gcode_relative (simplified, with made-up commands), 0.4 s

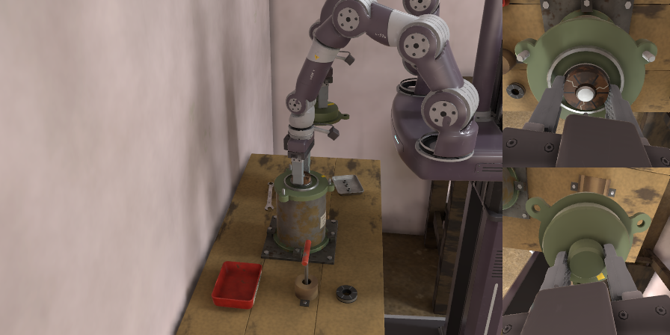R 347 -261 1074, -1 0 -100, 25 -97 0, 44. L 399 27 968, -1 0 -100, -26 -97 0, 52. Base. Camera 355 1351 1728, 12 -87 -48, -99 -11 -5

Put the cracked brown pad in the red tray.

T1 G91 G1 X0.0 Y0.0 Z0.0 A0.0 B0.0 C0.0 S33.5
T2 G91 G1 X6.0 Y0.0 Z34.6 A0.1 B0.0 C0.2 S42.2
